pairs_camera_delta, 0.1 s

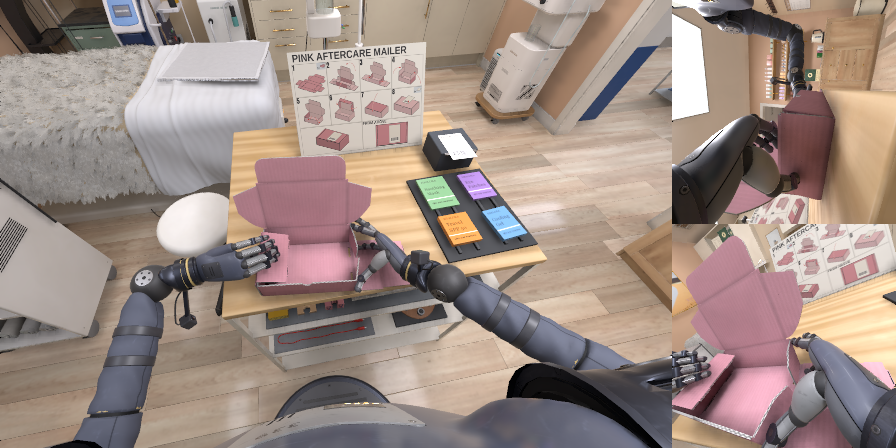R 33 75 643, -89 27 36, -3 -83 56, 96, tips 13 -37 105, 23 128 112, 4 153 102, -13 131 104, -23 83 109. L -162 67 618, 57 -32 76, -79 2 61, 47, tips 15 -16 124, 20 -77 126, 4 -77 125, -12 -78 122, -27 -80 109. Base. Head -8 54. Camera 1481, 0 -59 -81

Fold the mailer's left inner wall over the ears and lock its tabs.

R: position x=-1 y=+1 z=+2 rotation rx=-0.4 ry=-0.1 rz=+0.1 thumb thumb_x=+0 thumb_y=+0 thumb_z=+0 index index_x=-1 index_y=-13 index_z=+8 middle middle_x=+0 middle_y=+0 middle_z=+0 ring ring_x=+0 ring_y=+1 ring_z=+0 little little_x=-6 little_y=+3 little_z=+0 | L: position x=+0 y=+0 z=+0 grip=-15 thumb thumb_x=+0 thumb_y=-3 thumb_z=+0 index index_x=+0 index_y=+1 index_z=+0 ring ring_x=+0 ring_y=-1 ring_z=+0 little little_x=+0 little_y=+0 little_z=+0 | base forward=+0 left=+0 turn_left=+0.0
